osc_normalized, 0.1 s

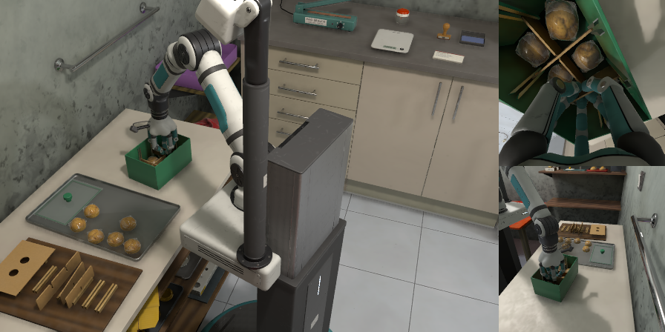R 595 -189 74, -1 -1 -100, 6 -100 0, 9, tips 0 -12 145, 12 -5 145, 8 10 146, -8 10 146, -12 -5 146. Base. Camera -548 920 1223, 45 -65 -62, -82 -57 0

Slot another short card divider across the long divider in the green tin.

[0.000, 0.000, 0.000, 0.000, 0.000, 0.000, 1.00, 0.000, 0.000, 0.000, 0.000, 0.000, 0.000, 0.000, 0.000, 0.000, 0.000, 0.000, 0.000, 0.000, 0.000, 0.000, 0.000, 0.000, 0.000]
